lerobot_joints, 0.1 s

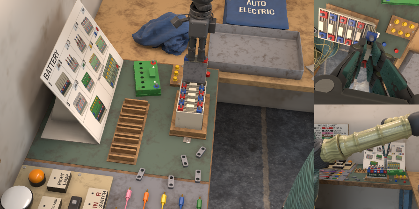R joints 128 61 62 114 -72 -89 -156, 644 -327 221, 0 0 -100, 41 -91 0, 12. Torso joints 605. Camera 124 715 1133, 38 -60 -70, -83 -55 2
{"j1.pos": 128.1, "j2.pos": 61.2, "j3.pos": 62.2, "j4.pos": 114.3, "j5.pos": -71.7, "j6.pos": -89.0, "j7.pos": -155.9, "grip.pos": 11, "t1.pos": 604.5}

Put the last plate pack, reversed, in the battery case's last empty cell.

{"j1.pos": 127.9, "j2.pos": 61.3, "j3.pos": 61.8, "j4.pos": 114.5, "j5.pos": -72.3, "j6.pos": -88.8, "j7.pos": -156.4, "grip.pos": 0, "t1.pos": 604.6}
